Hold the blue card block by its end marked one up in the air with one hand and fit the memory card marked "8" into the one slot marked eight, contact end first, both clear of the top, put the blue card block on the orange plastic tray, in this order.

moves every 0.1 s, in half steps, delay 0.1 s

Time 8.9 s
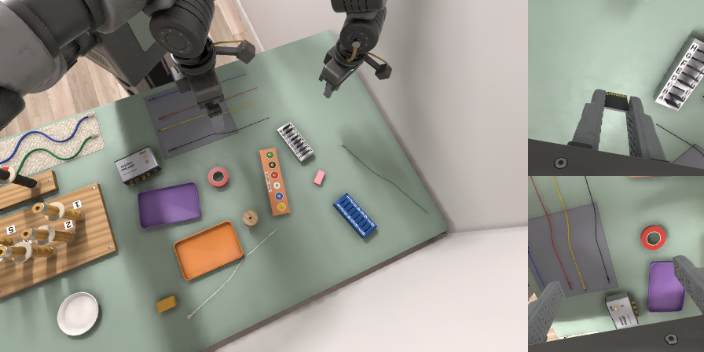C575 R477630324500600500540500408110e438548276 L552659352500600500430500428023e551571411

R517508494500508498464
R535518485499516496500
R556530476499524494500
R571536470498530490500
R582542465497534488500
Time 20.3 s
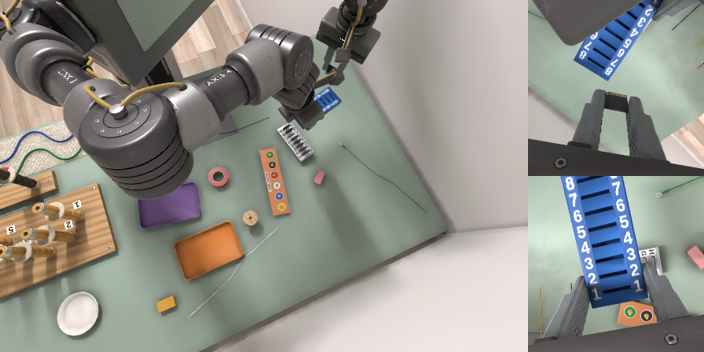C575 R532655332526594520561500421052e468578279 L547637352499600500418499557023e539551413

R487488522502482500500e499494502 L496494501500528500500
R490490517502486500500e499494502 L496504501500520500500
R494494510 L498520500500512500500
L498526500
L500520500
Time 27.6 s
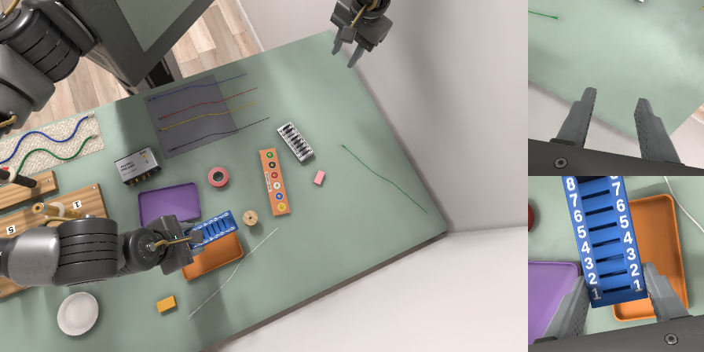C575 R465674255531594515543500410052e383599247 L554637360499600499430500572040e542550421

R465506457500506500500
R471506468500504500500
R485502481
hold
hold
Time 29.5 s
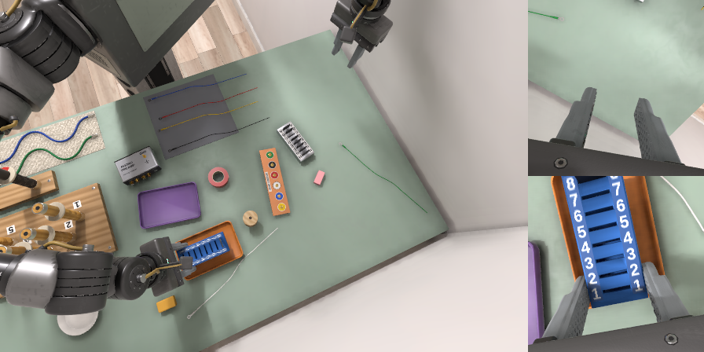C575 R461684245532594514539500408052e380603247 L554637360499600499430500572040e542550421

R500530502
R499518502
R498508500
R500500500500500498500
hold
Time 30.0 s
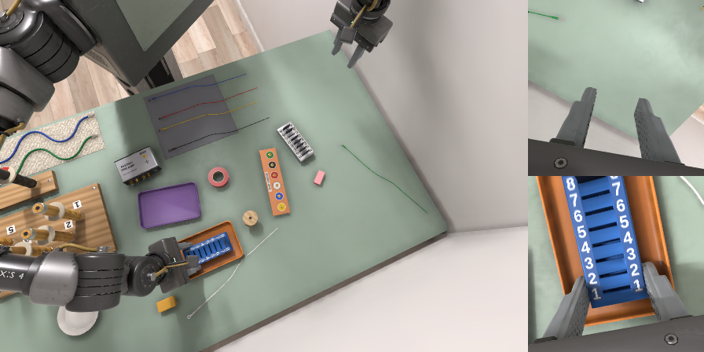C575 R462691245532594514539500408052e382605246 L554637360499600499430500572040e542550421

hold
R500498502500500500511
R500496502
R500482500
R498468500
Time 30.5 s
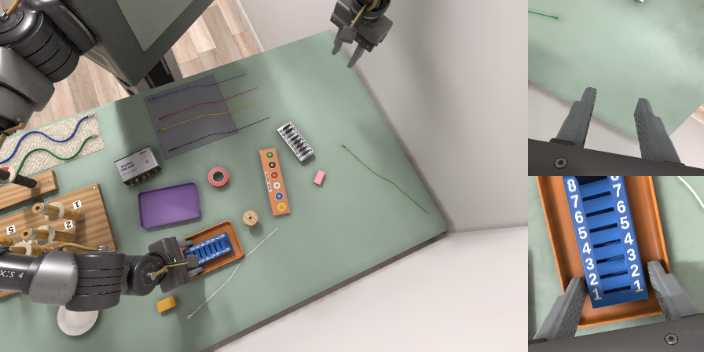C575 R462691245533594513539500408063e382605246 L554637360499600499430500572040e542550421

R496448499
R491436496
R482434492
R473442490
R470452489
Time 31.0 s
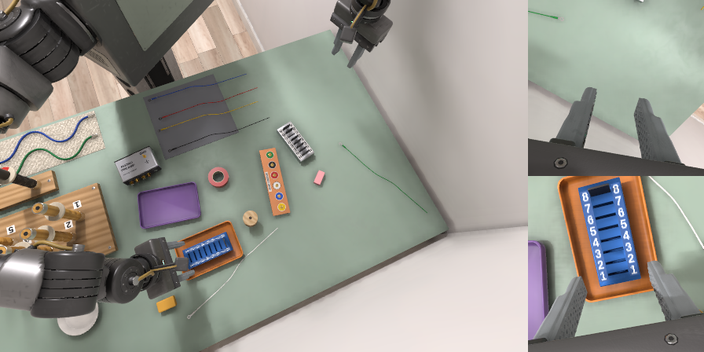C575 R459676244533593513539499408063e378602247 L554637360499600499430500572040e542550421

R477462489
R486480493
hold
R500498500
hold
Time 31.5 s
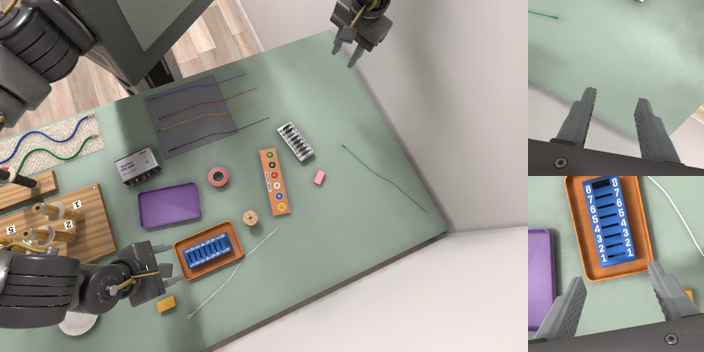C575 R455670242533593514539500408063e373601249 L554637360499600499430500572040e542550421

hold
hold
hold
hold
hold
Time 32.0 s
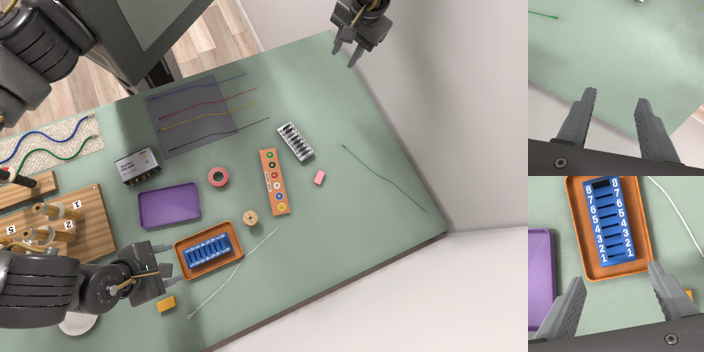C575 R455670242533594514539500408063e374601249 L554637360499600499430500572040e542550421

hold
hold
hold
hold
hold
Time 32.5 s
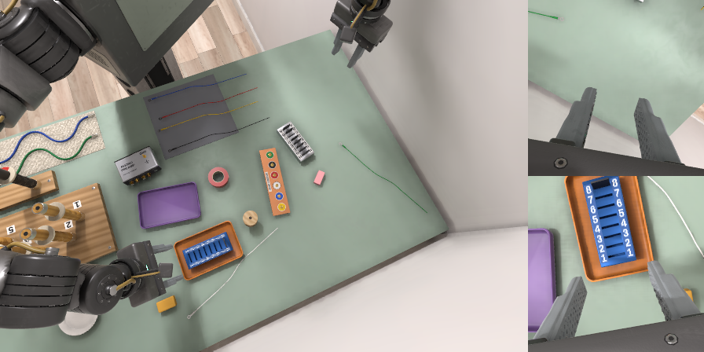C575 R455670242533594514539500408063e374601249 L554637360499600499430500572040e542550421

done
